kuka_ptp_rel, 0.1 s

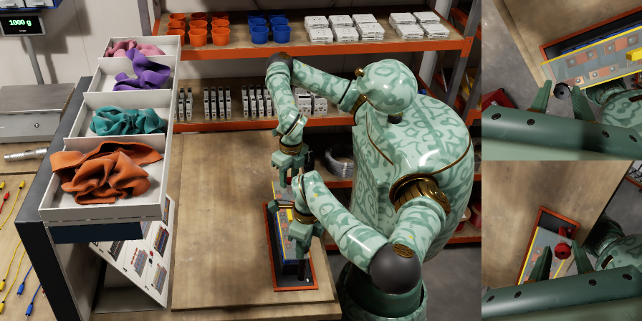R joints 121 23 -98 122 -102 97 -61, 363 -51 148, 0 0 -100, -80 -60 0, 36. L joints 132 58 -111 135 137 -100 70, 362 227 148, 0 -1 -100, -54 -84 1, 36. Torso joints 273. Base. Camera 558 1042 1077, -3 -79 -61, -100 6 -2

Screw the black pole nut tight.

R: PTP_REL {A1 0.60, A2 -0.19, A3 -0.69, A4 -0.03, A5 0.59, A6 -0.70, A7 -12.47}
L: PTP_REL {A1 1.52, A2 -0.35, A3 -1.86, A4 -0.08, A5 -0.22, A6 1.26, A7 7.88}
